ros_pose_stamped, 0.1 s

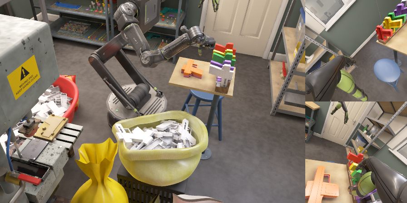R 527 -115 195, 3 27 -96, 31 91 26, 36, tips 15 12 124, 15 82 125, 6 43 74, -10 40 66, -22 39 59. L 366 340 261, 0 0 -100, -100 0 0, 96, tips 15 12 123, 21 -106 124, 4 -106 125, -13 -107 122, -28 -104 102. Base. Camera 899 -1493 975, -34 68 -65, 88 48 4
right_pose: {position: {x: 0.5271, y: -0.1146, z: 0.1953}, orientation: {x: -0.156, y: -0.978, z: -0.136, w: 0.008}}
right_gripper: {position: 0.0360}
right_thumb: {thumb_x: 0.0151, thumb_y: 0.0117, thumb_z: 0.1243}
right_index: {index_x: 0.0148, index_y: 0.0822, index_z: 0.1254}
right_middle: {middle_x: 0.0063, middle_y: 0.0433, middle_z: 0.0738}
right_ring: {ring_x: -0.0098, ring_y: 0.0402, ring_z: 0.0659}
right_little: {little_x: -0.0217, little_y: 0.0395, little_z: 0.0594}
left_pose: {position: {x: 0.3657, y: 0.3402, z: 0.2610}, orientation: {x: 0.707, y: -0.707, z: 0.000, w: 0.001}}
left_gripper: {position: 0.0960}
left_thumb: {thumb_x: 0.0151, thumb_y: 0.0120, thumb_z: 0.1231}
left_index: {index_x: 0.0211, index_y: -0.1057, index_z: 0.1242}
left_middle: {middle_x: 0.0040, middle_y: -0.1062, middle_z: 0.1253}
left_ring: {ring_x: -0.0125, ring_y: -0.1069, ring_z: 0.1215}
left_little: {little_x: -0.0281, little_y: -0.1044, little_z: 0.1022}
base: {forward: 0.0000, left: 0.0000, turn_left: 0.000}

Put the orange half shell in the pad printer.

right_pose: {position: {x: 0.5067, y: -0.1129, z: 0.1509}, orientation: {x: -0.069, y: -0.985, z: -0.123, w: -0.094}}
right_gripper: {position: 0.0359}
right_thumb: {thumb_x: 0.0151, thumb_y: 0.0118, thumb_z: 0.1243}
right_index: {index_x: 0.0148, index_y: 0.0820, index_z: 0.1254}
right_middle: {middle_x: 0.0063, middle_y: 0.0438, middle_z: 0.0732}
right_ring: {ring_x: -0.0098, ring_y: 0.0403, ring_z: 0.0654}
right_little: {little_x: -0.0215, little_y: 0.0395, little_z: 0.0595}
left_pose: {position: {x: 0.3658, y: 0.3401, z: 0.2610}, orientation: {x: 0.707, y: -0.707, z: -0.001, w: 0.001}}
base: {forward: -0.0001, left: 0.0002, turn_left: 0.000}
